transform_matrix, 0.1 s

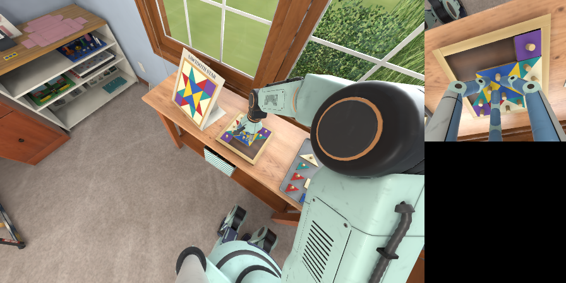R 406 317 69, 0 0 -100, 72 70 0, 21, tips 0 -18 146, 16 9 146, -16 10 146. Base. Camera 33 248 689, 35 27 -90, 60 -80 0
matrix: -0.698 0.716 -0.002 0.406 0.716 0.698 0.000 0.317 0.001 -0.002 -1.000 0.069; gripper: 0.021; thumb: 0.000 -0.018 0.146; index: 0.016 0.009 0.146; middle: -0.016 0.010 0.146
base: 0.000 0.000 0.000

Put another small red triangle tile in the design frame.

matrix: -0.666 0.746 -0.009 0.397 0.746 0.666 -0.006 0.282 0.002 -0.010 -1.000 0.079; index: 0.017 0.010 0.146
